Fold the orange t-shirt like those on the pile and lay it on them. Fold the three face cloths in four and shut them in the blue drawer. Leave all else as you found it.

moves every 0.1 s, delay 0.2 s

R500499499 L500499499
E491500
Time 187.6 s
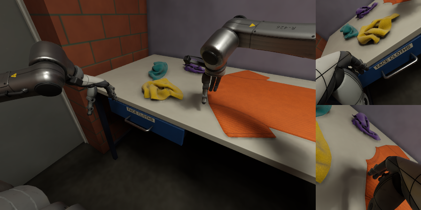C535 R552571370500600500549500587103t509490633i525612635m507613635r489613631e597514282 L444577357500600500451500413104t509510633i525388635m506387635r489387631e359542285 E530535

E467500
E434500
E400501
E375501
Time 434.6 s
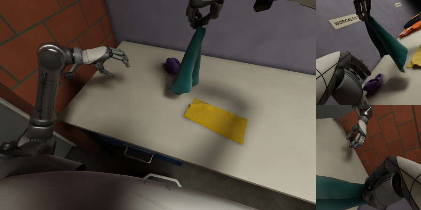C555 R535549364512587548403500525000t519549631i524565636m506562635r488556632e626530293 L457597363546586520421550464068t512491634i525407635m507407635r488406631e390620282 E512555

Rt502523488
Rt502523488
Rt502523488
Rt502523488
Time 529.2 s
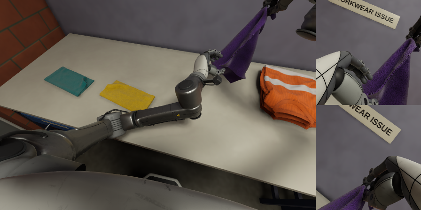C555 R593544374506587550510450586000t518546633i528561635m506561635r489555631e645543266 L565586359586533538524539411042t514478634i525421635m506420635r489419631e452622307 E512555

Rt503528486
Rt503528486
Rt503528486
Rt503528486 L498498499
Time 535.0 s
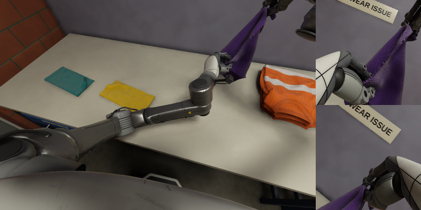C555 R593544374506587550510450586000t518546633i528561635m506561635r489555631e645544266 L577590364586533538524539411000t518455632i525440634m507439633r489441631e461620308 E512555

Rt503528486 Lt503474487i498518493m499507498r500502500
Rt503528486 Lt503474487
Rt503528486 Lt503473487
Rt503528486 Lt503472486i498518492m500507497r500501500
Rt503528486 Lt503472486r500501500
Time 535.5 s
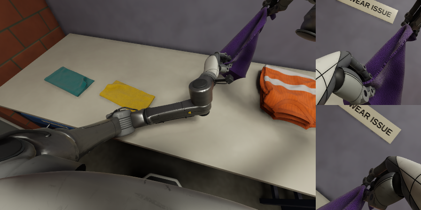C555 R593544374506587550510450586000t518546633i528561635m506561635r489555631e645544266 L577590364586533538524539411000t518455632i524440635m506441634r489443631e461620308 E512555

Rt503528486 Lt503472486i497519492
Rt503528486 Lt503472486r500501500
Rt503528486 Lt503472486
Rt503528486 Lt503472486m500507497r500501500
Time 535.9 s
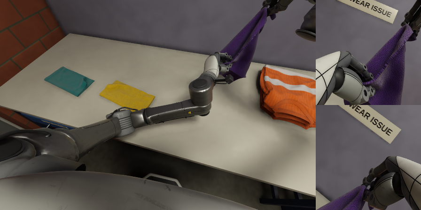C555 R593544374506587550510450586000t518546633i528561635m506561635r489555631e645544266 L577590364586533538524539411000t518455632i525440635m506441634r489443631e461620308 E512555

Rt503528486 Lt503472486
Rt503528486 Lt503472486
Rt503528486 Lt503471486
Rt503528486 Lt503471486
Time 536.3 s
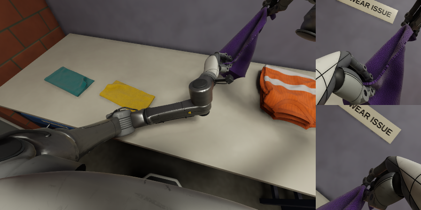C555 R593544374506587550510450586000t518546633i528561635m506561635r489555631e645544266 L577590364586533538524539411000t518455633i525440635m507441634r489444631e461620308 E512555

Rt503528486 Lt503471486
Rt503528486 Lt503471486i496519492m499508497r500501500
Rt503528486 Lt503471486i496520492
Rt503528486 Lt503471485
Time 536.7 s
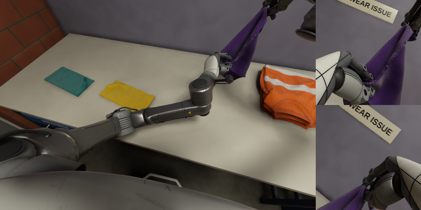C555 R593544374506587550510450586000t518546633i528561635m506561635r489555631e645544266 L577590364586533538524539411000t518454633i524440635m506441634r489445632e461620308 E512555

Rt503528486 Lt503471485i500521491
Rt503528486 Lt503470485r500501500
Rt503528486 Lt503471485
Rt503528486 Lt503472486i491516493m500508496
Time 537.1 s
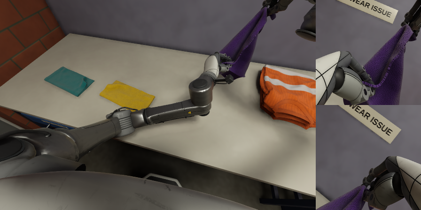C555 R593544374506587550510450586000t518546633i528561635m506561635r489555631e645544266 L577590364586533538524539411000t518453633i528442635m506442634r489445631e461620308 E512555

Rt503528486 Lt503473486
Rt503528486 Lt503473486
Rt503528486 Lt503473486i491517492
Rt503528486 Lt503473486
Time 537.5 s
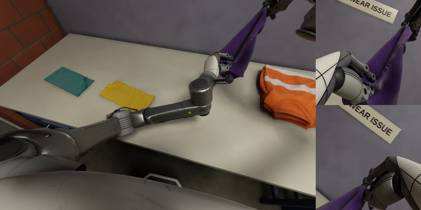C555 R593544374506587550510450586000t518546633i528561635m506561635r489555631e645544266 L577590364586533538524539411000t518452632i530443635m506441634r489446631e461620308 E512555

Rt503528486 Lt503473486
Rt503528486 Lt503474486i495521490
Rt503528486 Lt503474486
Rt503528486 Lt503474486
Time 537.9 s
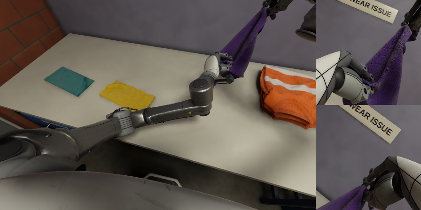C555 R593544374506587550510450586000t518546633i528561635m506561635r489555631e645544266 L577590364586533538524539411000t518451632i524438637m506441634r489446631e461620308 E512555

Rt503528486 Lt503474486i503524490
Rt503528486 Lt503474486
Rt503528486 L499499499t503474486
Rt503528486 Lt503474487
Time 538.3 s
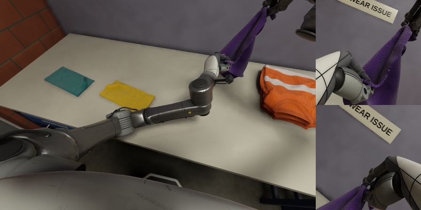C555 R593544374506587550510450586000t518546633i528561635m506561635r489555631e645544266 L577590364586533538524539411000t519451632i521438637m505443634r489446631e461620308 E512555

Rt503528486 Lt503474487
Rt503528486 Lt503474487
Rt503528486 Lt503475487
Rt503528486 Lt503475487
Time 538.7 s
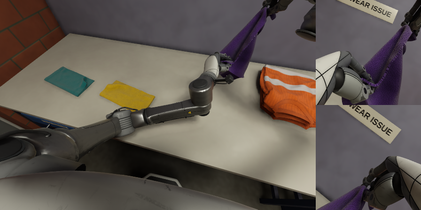C555 R593544374506587550510450586000t518546633i528561635m506561635r489555631e645544266 L577590364586533538524539411000t519450632i522438637m505443634r489446631e461620308 E512555

Rt503528486 Lt503475486
Rt503528486 Lt503475487
Rt503528486 Lt503475487
Rt503528486 Lt503475487
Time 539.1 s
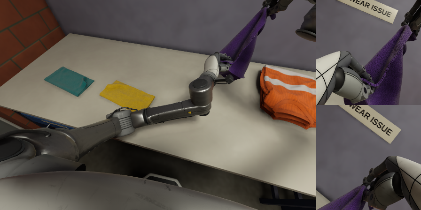C555 R593544374506587550510450586000t518546633i528561635m506561635r489555631e645544266 L577590364586533538524539411000t519450632i522437637m505442634r489446631e461620308 E512555

Rt503528486 Lt503475487
Rt503528486 Lt503475487
Rt503528486 Lt503475487
Rt503528486 Lt503475487
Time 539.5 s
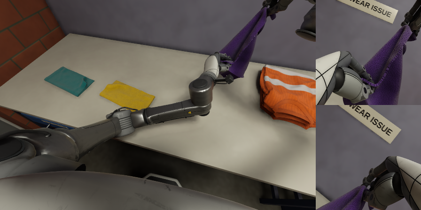C555 R593544374506587550510450586000t518546633i528561635m506561635r489555631e645544266 L577590364586533538524539411000t519450632i522437637m505442634r489446631e461620308 E512555

R498499498t503528486 L495498499500500501500t503475487
R498499496499501500500t503528486 L489496499500499504500t503475487
R497500494t503528486 L482495499500499508500t503475487
R496501492t503528486 L478493498500499511500t503475487
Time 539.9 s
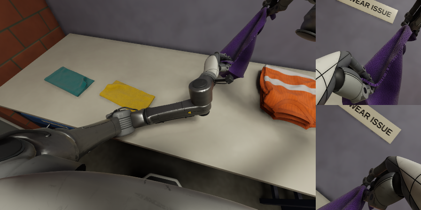C555 R593544374506587550511450586000t518546633i528561635m506561635r489555631e645543266 L576590364586535538524540411000t519450632i522437637m505442634r489446631e460619308 E512555

R497502491499501500500t503528486 L475492498500499513500t503475487e484488517
R497502490t503528486 L475491497500500514500t503475487e484486519
R497503490499501500500t503528486 L476490498500500514500t503475487e486485517
R496504490t503528486 L477490497500499513500t503475487e489485516
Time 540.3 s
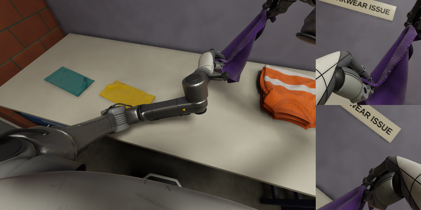C555 R592545371507587548512451586000t518546633i528561635m506561635r489555631e646544265 L566587364578548539518543412000t519450632i522437637m505442634r489446631e453616314 E512555

R497505490499501500500t503528486 L478489497500499513500t503475487
R496506489t503528486 L479490497500499514500t503475487
R496506489499501500500t503528486 L479489497500499514500t503475487
R496506488499501500500t503528486 L479489497500499514500t503475487
